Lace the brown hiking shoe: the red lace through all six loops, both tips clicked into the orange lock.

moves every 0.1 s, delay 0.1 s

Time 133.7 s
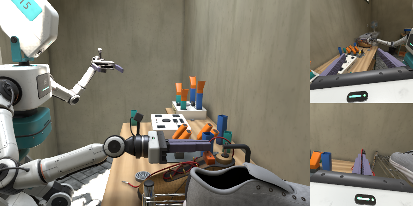C512 R543563403600500506506500400005e404582390 L438524581549515414414494449128e362573622

R500518500e498505504
hold
hold
hold
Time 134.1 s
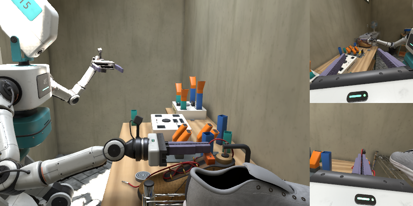C512 R543564403600499506506500400005e404583391 L438524581549515414414494449128e362573622

hold
R501511501
R501508501
R501505500e501502502
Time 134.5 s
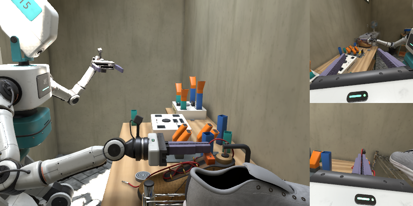C512 R543564403600500506506500400005e404583391 L438524581549515414414493449128e362573622

R500502500
R500500500
R500497501
hold
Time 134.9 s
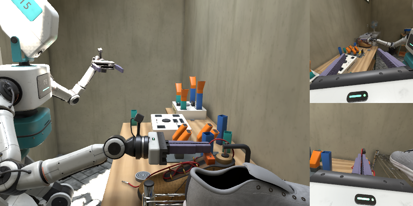C512 R543564403600503506506500400005e404584391 L439524581549515414414493449128e362573622

hold
hold
R500498500500500499510
R500499500500500499509
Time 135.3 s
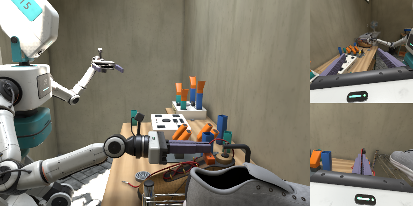C512 R543564403600503505505500400005e404584391 L439524581549515414414493449128e362573622

hold
hold
hold
R498501500
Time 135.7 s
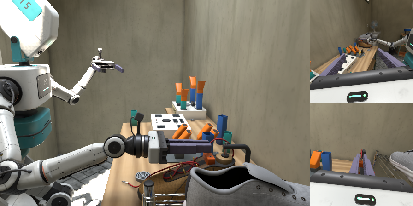C512 R543563403600502506506500400015e404584392 L439524581549515414414493449128e362573622

R487498501500500501500
R476492503500499503500
R477482513499496509500
R483475524498492516500
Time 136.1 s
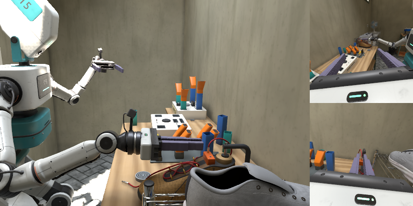C512 R535558407599512510510500400014e400582387 L439524581549515414414493449128e362573622

R483479528498492520500
R477488525499494522500
R467504518499498523500
R457520511499503523500
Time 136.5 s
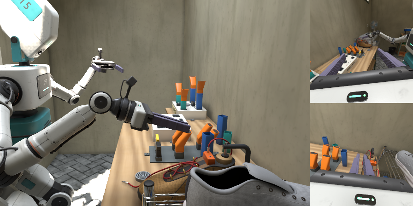C512 R524554415591540515516501401014e405567379 L439524581549515414414493449128e362573622

R453528507499505523500
R452530505498506524500
R450531506498506524500
R451531506499506524500
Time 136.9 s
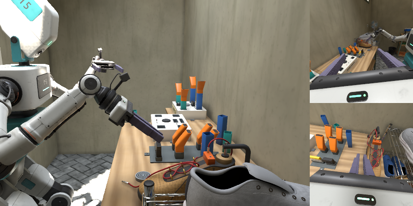C512 R500568418569572505506501400014e404561376 L439524581549515414414493449128e362573622

R456531504501508524500
R463531503502510523506
R473532503503512523500e515495507
R482532501505515523511e517488506
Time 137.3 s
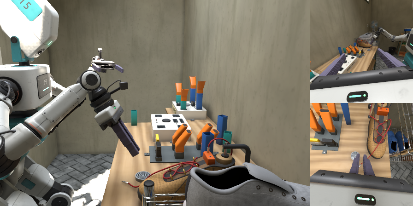C512 R485582419541591498488503401014e408559378 L439524581549515414414493449128e362573622

R487532499505517523500e516488506
R489532500506517522515e516487507
R490530500506517521500e515489508
R491527500505516519500e514491508
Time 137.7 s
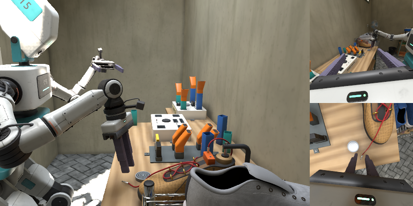C512 R481594418511599498465502406030e415554381 L439524581549515414414493449128e362573622

R494517501503510512500e509493505
R498506500501503504500e503495501
hold
hold
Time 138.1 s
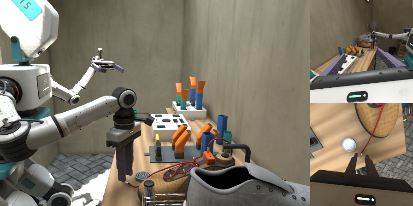C512 R479598418500600500456500410030e417552382 L439524581549515414414493449128e362573622

hold
R502504499500502500492
R504509498500504500484
R505511497500504500500
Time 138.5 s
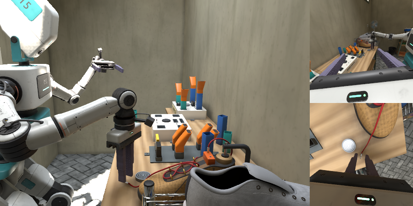C512 R481601418500600500453500412030e417552382 L439524581549515414414493449128e362573622

R504510497500504500500
R503507499
R502505499
R501503499
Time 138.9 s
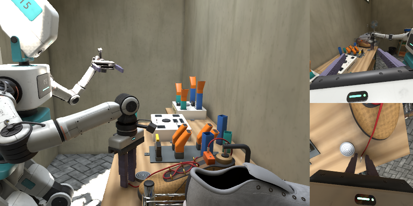C512 R482604417500600500451500413024e417553383 L439524581549515414414493449128e362573622

R500501500500501500476
hold
hold
hold
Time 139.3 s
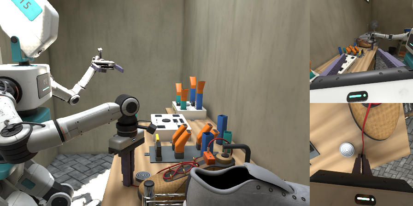C512 R482604417500600500450500413005e417554383 L439524581549515414414493449128e362573622

R500498500500498499500
R502485500498490495500
R506471499497483489500
R508469498496482484500
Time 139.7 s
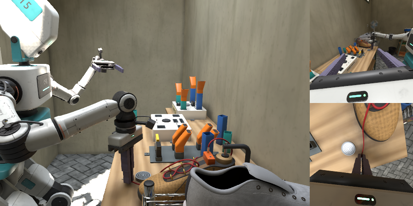C512 R483598417509600498463501407005e416551381 L439524581549515414414493449128e362573622

R510473497495483480500
R510476497494484479500
R511475497495485479500
R516474496496486479500
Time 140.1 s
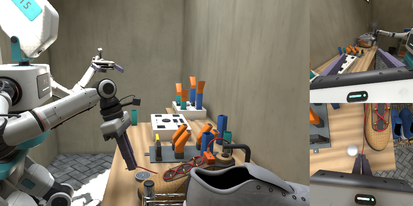C512 R488584416544590497490502400005e405546372 L439524581549515414414493449128e362573622

R523472493497488478500
R532471489499491478500
R539469486500492479500
R542469484501493479500
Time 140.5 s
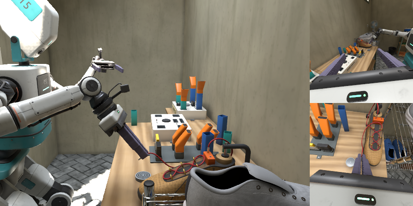C512 R501573412567574504504501400005e396541367 L439524581549515414414493449128e362573622

R543468483502494479500
R544467483502494478500
R544467483501494478500
R542470483501496479500
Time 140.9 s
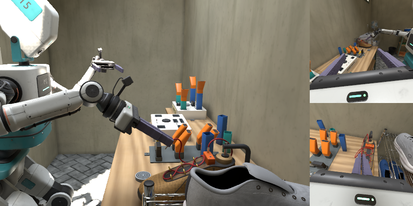C512 R520558405586549513514501401005e395541366 L439524581549515414414493449128e362573622

R540476483502498478500
R537489485502501478500
R533502488501505478500e512534511
R528510491502507479500e514560522
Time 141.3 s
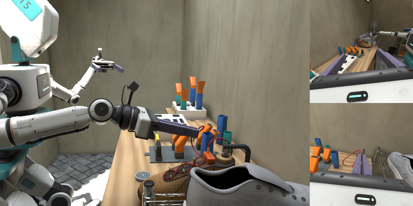C512 R537552399598518513514499401005e399550370 L439524581549515414414493449128e362573622

R523516491503508481500e514574534
R514520489502507489500e509557531
R507519494e504532520
R503511499e502514510
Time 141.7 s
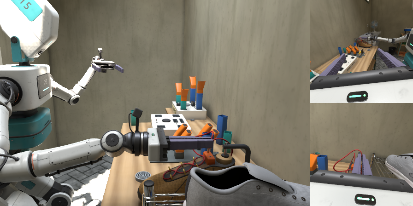C512 R544560396600500506506500400005e403572381 L439524581549515414414493449128e362573622

R501505500e501507505
Re500503502
R500501500
hold
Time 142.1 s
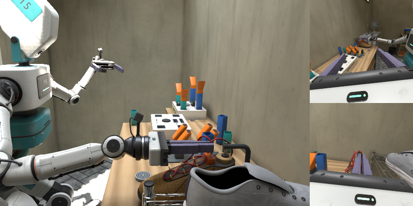C512 R544561396600500506506500400005e403574382 L439524581549515414414493449128e362573622

hold
hold
hold
hold
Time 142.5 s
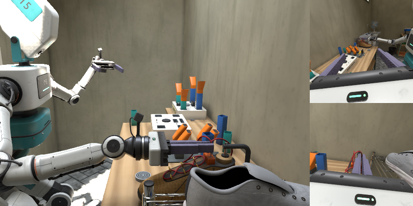C512 R544561396600500506506500400005e403574382 L439524581549515414414493449128e362573622

hold
hold
hold
R500501500500500501500
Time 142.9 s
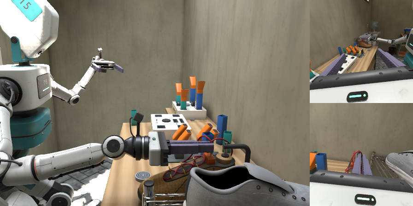C512 R544561396600500506506500400005e403574382 L439524581549515414414493449128e362573622

R500503500500500502500
R500505500500500502500
R500507500e500504503
R500509501e499507505
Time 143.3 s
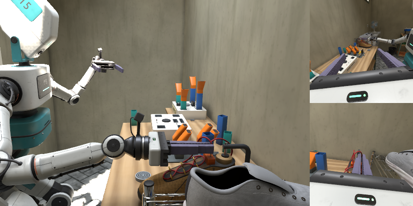C512 R544562396600502505505500400005e403574382 L439524581549515414414493449128e362573622

R500510501e499507505
R500513501e499506504
R500515501e499506503
R501517501e499506503
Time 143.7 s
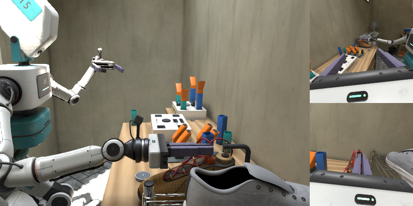C512 R544563396600500505505500400005e403577384 L438524581549515414414494449128e362573622

R501519501e499505503
Re499503502
hold
R501515501
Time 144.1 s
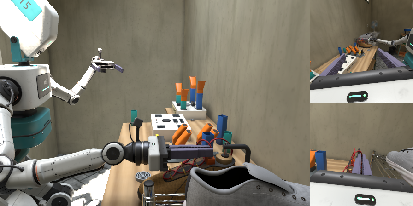C512 R544564396600499505505500400005e403578385 L438524581549515414414494449128e362573622

hold
hold
R501512501
R501509501
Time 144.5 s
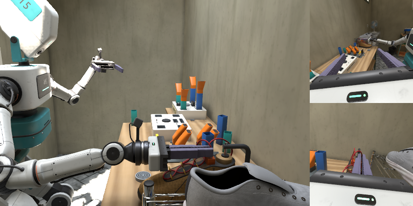C512 R544564396600500505505500400005e403578385 L438524581549515414414493449128e362573622

R501506501e501500501
R501503501e501501502
R501500501
R500498501
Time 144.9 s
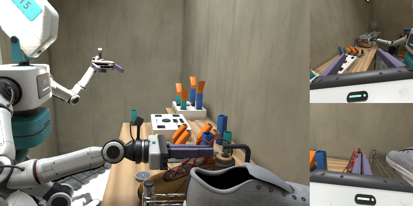C512 R544564396600503505505500400005e403578386 L439524581549515414414493449128e362573622

R500497501
hold
hold
R500499501500500499510
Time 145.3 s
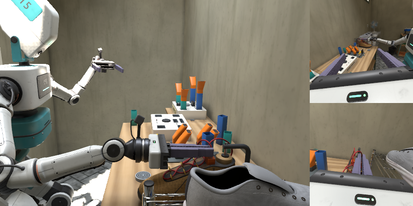C512 R544564396600503505505500400005e403578385 L439524581549515414414493449128e362573622

R500500501500500499509
hold
hold
hold
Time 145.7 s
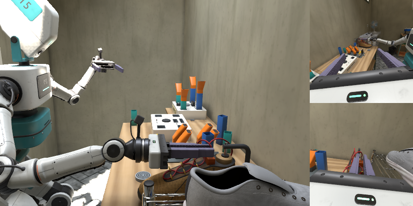C512 R544563397600502505505500400014e403578386 L439524581549515414414493449128e362573622

R498501499
R485499499500500501500
R472495499500500502500
R468492499500500504500
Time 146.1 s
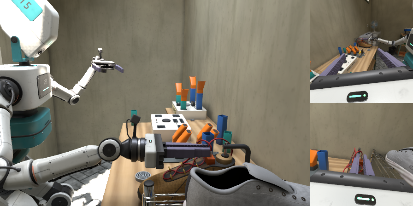C512 R536562396600505505505500400014e398579383 L439524581549515414414493449128e362573622

R468488498500500506509
R470480498500500510500e481473474
R472474499499499514517
R475473500499498515500
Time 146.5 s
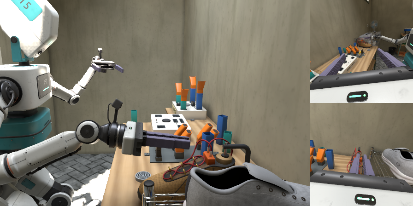C512 R524554395598518506506500400022e390568373 L439524581549515414414493449128e362573622

R477477501499497516518
R479479501499497516500
R479479501499496515510
R480480500499496515500
